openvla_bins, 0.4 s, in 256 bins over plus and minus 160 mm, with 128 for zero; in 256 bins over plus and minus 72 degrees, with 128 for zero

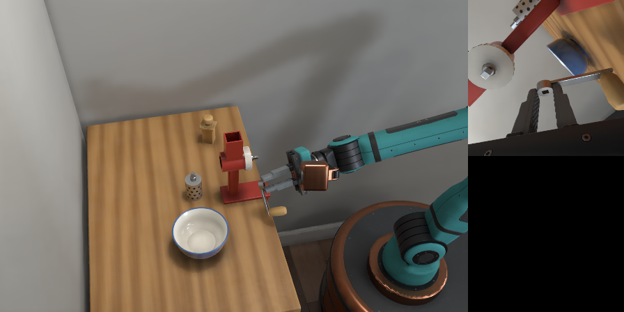R 85 69 1318, -93 33 -17, 26 91 33, 20. Base. Camera 1122, 0 -68 -73

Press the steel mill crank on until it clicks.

141 93 142 153 97 126 21 128 128 128
